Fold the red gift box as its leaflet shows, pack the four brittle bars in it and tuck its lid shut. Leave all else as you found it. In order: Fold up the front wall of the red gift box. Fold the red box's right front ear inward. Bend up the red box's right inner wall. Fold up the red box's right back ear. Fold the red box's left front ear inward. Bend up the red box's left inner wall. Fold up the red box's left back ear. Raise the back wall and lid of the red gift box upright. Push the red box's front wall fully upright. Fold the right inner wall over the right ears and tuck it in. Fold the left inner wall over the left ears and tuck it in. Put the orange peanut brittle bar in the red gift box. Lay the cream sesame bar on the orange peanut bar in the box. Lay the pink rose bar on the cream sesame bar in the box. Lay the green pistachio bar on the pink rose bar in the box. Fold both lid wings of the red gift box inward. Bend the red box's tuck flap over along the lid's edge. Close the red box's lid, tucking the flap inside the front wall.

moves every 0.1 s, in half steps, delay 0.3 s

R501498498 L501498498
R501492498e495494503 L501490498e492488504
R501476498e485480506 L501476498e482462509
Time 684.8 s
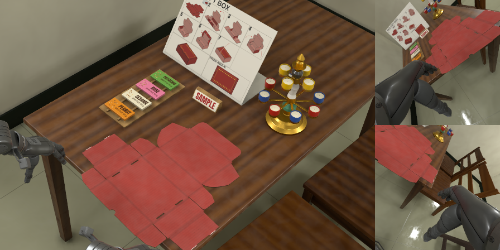C546 R486832440500600500576500565096t515488623i521606624m504606625r487607622l472604602e458845377 L414824517500600500424500435096t515512623i521394624m504394625r487393622l472396602e338828494

R501460498e477462507 L501458498e473436510
R501454498e473454504 L499452497e472426508
R501460498e474458502 L499458497e473432506
R501474498e478472503 L501474498e474446508
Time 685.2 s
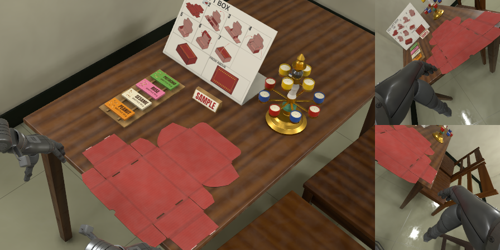C546 R486829440500600500576500565096t515488623i521606624m504606625r487607622l472604602e457843378 L414821517500600500424500435096t515512623i521394624m504394625r487393622l472396602e337825495

R501492498e484490505 L503492499e481470506
Le490488505
hold
hold
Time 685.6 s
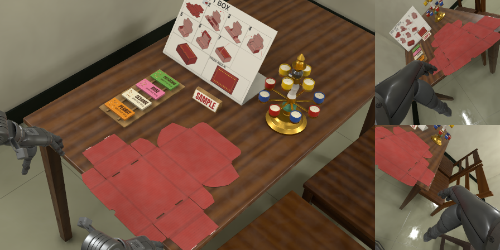C546 R485822440500600500576500565096t515488623i521606624m504606625r487607622l472604602e453835378 L414814517500600500424500435096t515512623i521394624m504394625r487393622l472396602e332811497

hold
hold
B505502501
B513507501
B524513502
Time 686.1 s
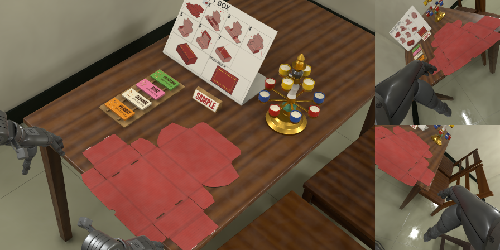C546 R485823440500600500576500565096t515488623i521606624m504606625r487607622l472604602e452835379 L414815517500600500424500435096t515512623i521394624m504394625r487393622l472396602e331810497

B534519504
B544524505
B550528505
B555530506
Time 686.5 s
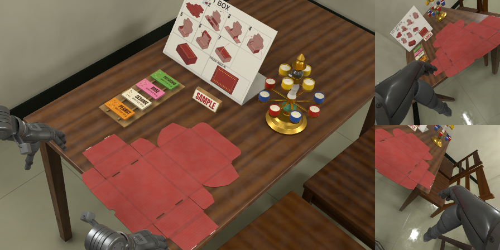C546 R488822446500600500575500566096t515488623i521606624m504606625r487607622l472604602e454835384 L416814523500600500425500434096t515512623i521394624m504394625r487393622l472396602e332810502

B559532507
B560532507
B559532506
B556531506
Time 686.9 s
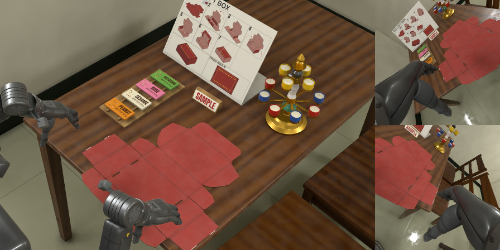C546 R496822476500600500574500567096t515488623i521606624m504606625r487607622l472604602e464835414 L423815551500600500426500433096t515512623i521394624m504394625r487393622l472396602e340810529

B552529505
B545524505
B537520504
B529515503
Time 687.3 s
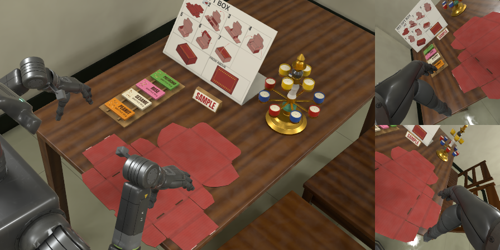C546 R504823500500600500573500568096t515488623i521606624m504606625r487607622l472604602e471835434 L429815574500600500427500432096t515512623i521394624m504394625r487393622l472396602e346810548

B518510502
B508504501
hold
hold
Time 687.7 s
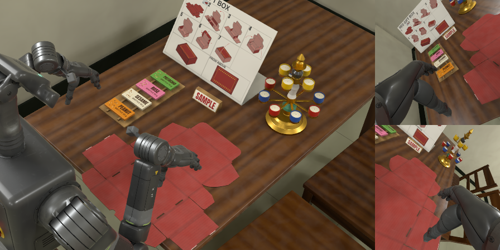C546 R509823517500600499572500569096t515488623i521606624m504606625r487607622l472604602e477835453 L433815590500600500428500431096t515512623i521394624m504394625r487393622l472396602e350810565

hold
hold
hold
hold
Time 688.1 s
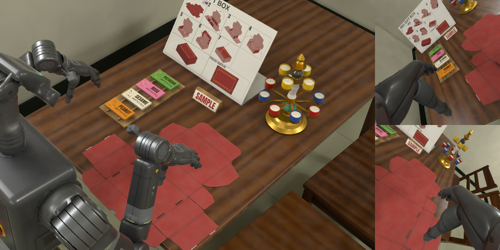C546 R508822517500600500572500569096t515488623i521606624m504606625r487607622l472604602e478835455 L433814590500600500428500431096t515512623i521394624m504394625r487393622l472396602e351810567

hold
hold
Lm500501500
Li498500500m500515500r500508501l500501501
Li496500500m500547485r500538496l502520507
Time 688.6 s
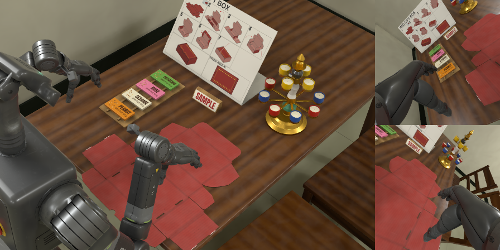C546 R509823518500600500572500569096t515488623i521606624m504606625r487607622l472604602e478835455 L433815591500600500428500431096t515512623i521394624m504394625r487393622l472396602e351810567

Li495500500m501555465r502563471l505552498
Lm502541453r502553450l507562471
Li498500500m502517464r502526452l505541452
Lm501505483r501505473l502514462
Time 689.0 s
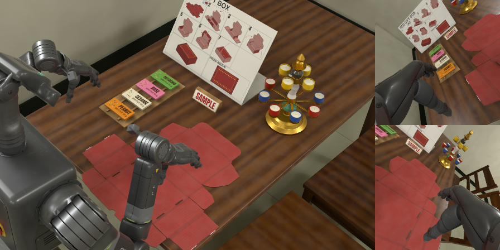C546 R509823518500600500572500569096t515488623i521606624m504606625r487607622l472604602e478835455 L433815591500600500428500431086t515512623i518395624m504428618r487419621l473408608e351810567

Ll500500483
hold
Rm500499500 Lm500500499r500499499l500499498
Ri498500500m500485500r500492501l500499501 Lr500499499l501499499
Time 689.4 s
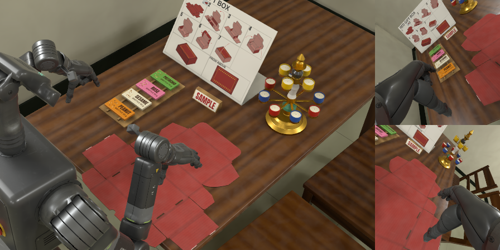C546 R509823518500600500572500569096t515488623i521606624m504606625r487607622l472604602e478835455 L433815591500600500428500431072t515512623i516395624m506456575r490460568l478462563e351810567

Ri496500500m500453485r500462496l502480507 Ll501499499
Ri495500500m501445465r502437471l505448498
Rm502459453r502447450l507438471
Ri498500500m502483464r502474452l505459452
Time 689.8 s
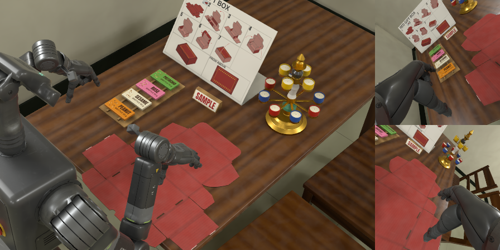C546 R509823518500600500572500569096t515488623i520606624m504596625r487601622l472603603e478835455 L433815591500600500428500431072t515512623i515394624m506456574r490460566l479461560e351810567

Rm501495483r501496473l502486462
Rm501498495l500500483
hold
Rr500500499l500501498e509498497
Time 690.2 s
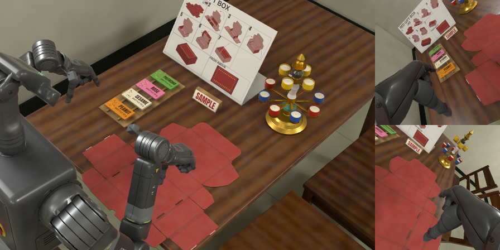C546 R509823518500600500572500569072t515488623i516605624m506545577r489540572l479538570e478835455 L433815591500600500428500431072t515512623i515394624m506456574r490460566l479461560e351810567

Rr500500499l501501499e525496489
Rl501501499e537494483
R489508494503502499500t500504501i500496501e536498468 L512506489500510500500t500496501i500504501
R459530484506506494500t500510501i500491501e523510436 L537526464499534502500t500490501i500509501
